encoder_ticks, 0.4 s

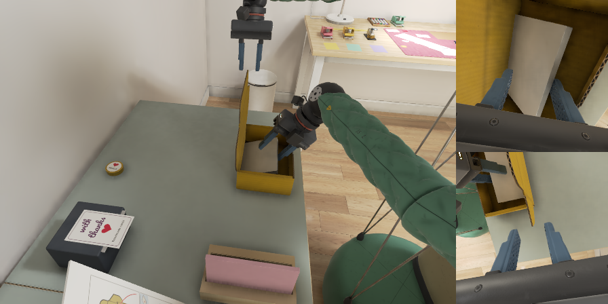R joints 32 43 -48 107 65 -84 -43, 680 -185 985, -3 31 -95, 100 -1 -3, 36. L joints 25 25 -73 104 -1 -77 -15, 591 -29 808, 54 0 -84, -84 0 -54, 55. Torso joints 945. Base. Camera 637 595 1328, 10 -75 -65, -99 -14 2
2411,2533,1505,3264,2786,1090,1562,36,2329,2330,1214,3229,2033,1167,1881,55,945,0,0,2048

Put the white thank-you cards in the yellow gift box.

2411,2533,1505,3265,2786,1090,1562,36,2343,2321,1237,3210,2160,1138,1833,54,945,0,0,2048
